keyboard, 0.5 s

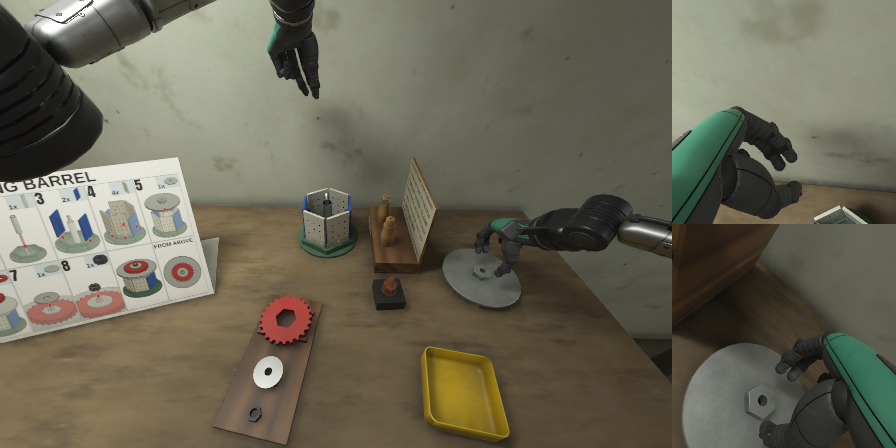R 341 422 368, 1 100 0, -7 0 100, 52, tips 15 13 124, 24 80 126, 6 81 125, -10 40 66, -22 39 60. L -50 128 569, 21 97 14, 46 3 -89, 18, tips 15 -30 125, 24 -63 125, 6 -63 126, -10 -41 66, -21 -39 59. Base. Head 0 36. Camera 495, 0 66 76, 100 0 0

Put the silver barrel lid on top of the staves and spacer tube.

R> a3 f24 w2 j1 x1
